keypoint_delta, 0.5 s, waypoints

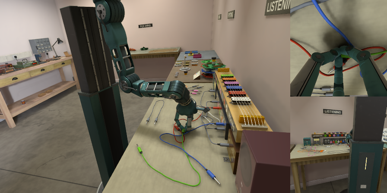R 158 488 726, -3 100 5, -81 1 -58, 3, tips 0 -2 153, 9 5 154, -14 8 152. Base. Camera 505, -4 38 92, 100 10 0

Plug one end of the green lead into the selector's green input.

R534501529496499499503499504t500508496i488493494m506497497 B500500500
